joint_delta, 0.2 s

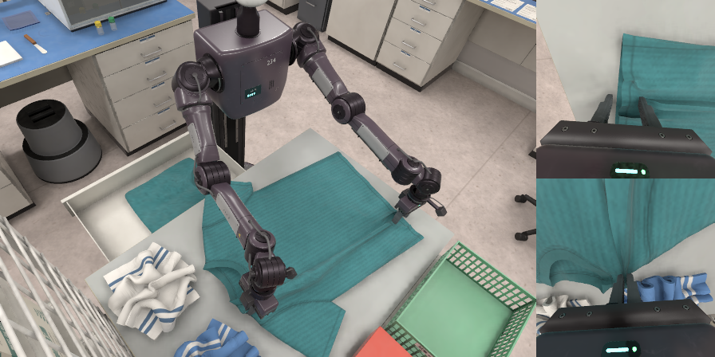R joints 52 16 -7 49 15 -101 -109, 664 -404 843, -1 -21 -98, 100 -6 0, 5. L joints 67 -3 5 18 30 -85 -33, 705 227 795, -1 -6 -100, -7 -100 6, 46. Torso joints 656. Base. Camera 886 -595 1816, -45 41 -79, 60 80 7

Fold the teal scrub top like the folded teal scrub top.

R503499499495499502501502 L504501506482482514515500 B500500500
